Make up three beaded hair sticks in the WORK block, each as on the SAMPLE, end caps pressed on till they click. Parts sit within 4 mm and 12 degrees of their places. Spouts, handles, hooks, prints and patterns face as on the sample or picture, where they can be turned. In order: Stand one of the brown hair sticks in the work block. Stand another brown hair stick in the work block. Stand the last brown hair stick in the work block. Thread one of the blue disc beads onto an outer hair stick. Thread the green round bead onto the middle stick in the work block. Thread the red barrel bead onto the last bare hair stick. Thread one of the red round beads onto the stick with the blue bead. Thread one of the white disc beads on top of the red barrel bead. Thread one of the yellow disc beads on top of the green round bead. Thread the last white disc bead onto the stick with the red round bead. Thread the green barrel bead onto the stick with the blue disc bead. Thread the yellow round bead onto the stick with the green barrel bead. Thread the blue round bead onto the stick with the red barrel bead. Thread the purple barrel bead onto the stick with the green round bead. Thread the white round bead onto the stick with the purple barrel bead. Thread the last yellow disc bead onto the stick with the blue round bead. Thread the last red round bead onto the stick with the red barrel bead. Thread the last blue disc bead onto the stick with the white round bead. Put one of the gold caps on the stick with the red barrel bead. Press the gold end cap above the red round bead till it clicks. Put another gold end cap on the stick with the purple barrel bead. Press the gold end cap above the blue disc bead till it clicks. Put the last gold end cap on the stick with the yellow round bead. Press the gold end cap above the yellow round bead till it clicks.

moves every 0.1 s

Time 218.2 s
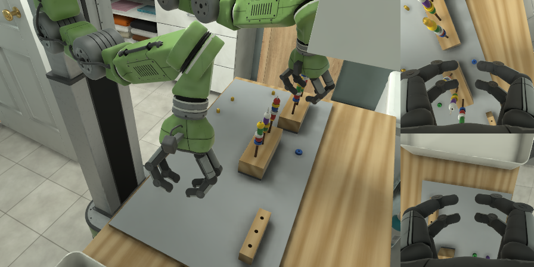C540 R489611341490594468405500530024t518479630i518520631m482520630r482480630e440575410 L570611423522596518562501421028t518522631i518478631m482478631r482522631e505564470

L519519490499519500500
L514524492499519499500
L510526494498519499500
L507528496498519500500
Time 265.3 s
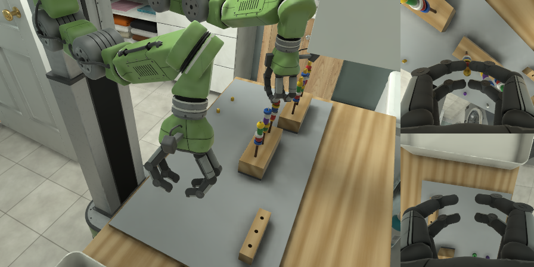C540 R489611341490594468405500530024t518479630i518520631m482520630r482480630e440575410 L550616427499600500513500401002t518509630i518491630m482491630r482509631e497569481

L496501501
L496499502
L495499502
L495499502
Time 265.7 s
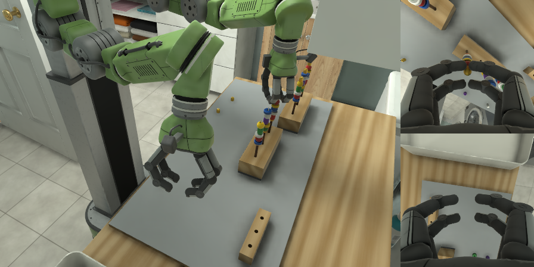C540 R489611341490594468405500530024t518479630i518520631m482520630r482480630e440575410 L548617427500600500513500401002t518509630i518491630m482491630r482510631e496569482

L495499502
L495500502
L495500501
hold
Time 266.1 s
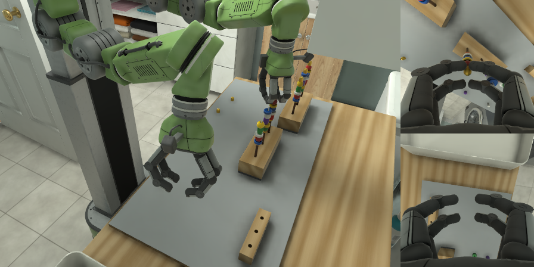C540 R489611341490594468405500530024t518479630i518520631m482520630r482480630e440575410 L547617427500600500513500401002t518509630i518491630m482491630r482510631e495570483

hold
L504499502
L509499503
L508500503
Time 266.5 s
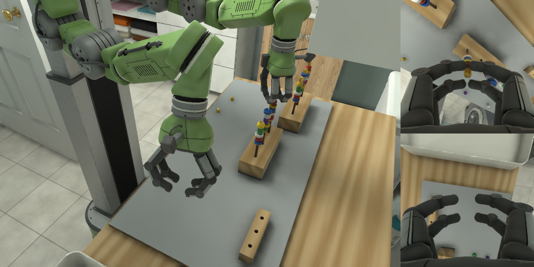C540 R489611341490594468405500530024t518479630i518520631m482520630r482480630e440575410 L548617427500600500513500401002t518509630i518491630m482491630r482510631e496569482

L505500502
L503499501
L502499502
L502499502
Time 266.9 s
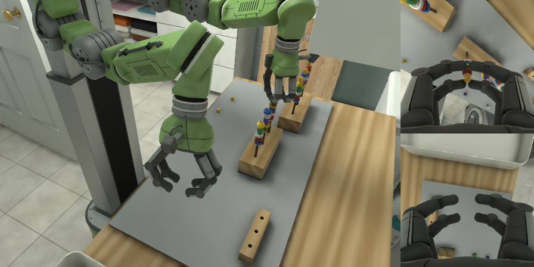C540 R489611341490594468405500530024t518479630i518520631m482520630r482480630e440575410 L550617427499600500513500401002t518509630i518491630m482491630r482510631e497569482

L503499502
hold
L501499502
hold
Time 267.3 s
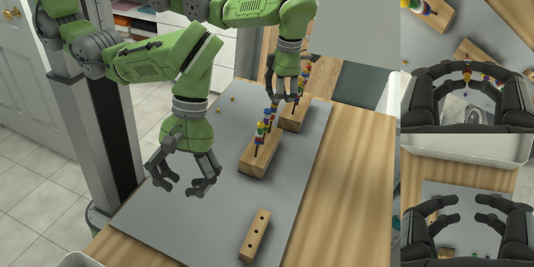C540 R489611341490594468405500530024t518479630i518520631m482520630r482480630e440575410 L551617428499600500513500401002t518509630i518491630m482491630r482510631e498569482

hold
L497498501
L496496500t500503500i500497500m500497500r500503500
L496492501t500507500i500493500m500493500r500506500
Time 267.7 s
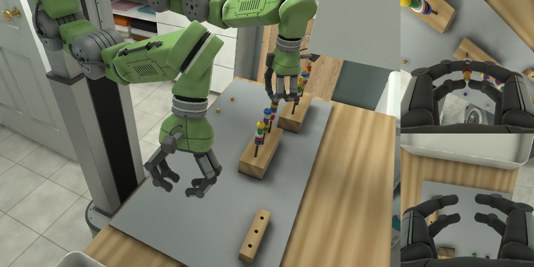C540 R489611341490594468405500530024t518479630i518520631m482520630r482480630e440575410 L551616427500600500513500401004t518510630i518490630m482490630r482510631e498569482

L499487501t500506500r500506500
L506486502
L512487503
L509493503
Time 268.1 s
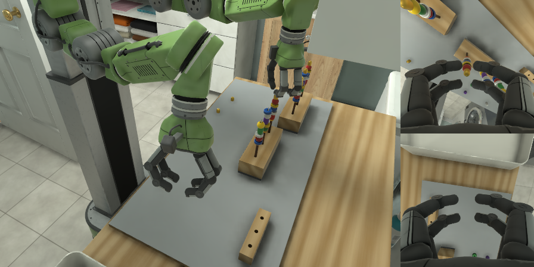C540 R489611341490594468405500530024t518479630i518520631m482520630r482480630e440575410 L553611428500600500513500401016t518516630i518484630m482484630r482516631e500565481

L503497502
hold
hold
hold
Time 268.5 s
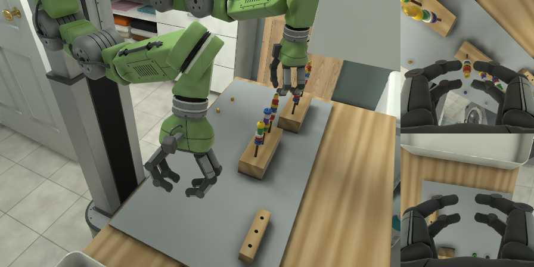C540 R489611341490594468405500530024t518479630i518520631m482520630r482480630e440575410 L554610428499600500513500401016t518516630i518484630m482484630r482516631e500564481

L497494508500497498500t500501500i500498500m500499500r500501500
L494491517500494497500
L489496530501490496500i500499500m500499500r500501500
L485504542501486495500
